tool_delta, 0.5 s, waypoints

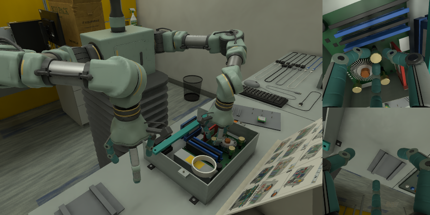R -81 403 399, 0 100 0, -71 0 -70, 87, tips 0 -52 147, 45 26 147, -45 26 147. L 195 522 638, -8 99 7, -83 -10 54, 27, tips 0 22 147, 18 -11 146, -19 -11 147. Base. Camera 587, -1 51 86, 100 2 0

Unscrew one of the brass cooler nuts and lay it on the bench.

R500500500500500500501t500500500i500500500m499501500 L500500500500500500480t500495499i496502500m506504499 B500500500
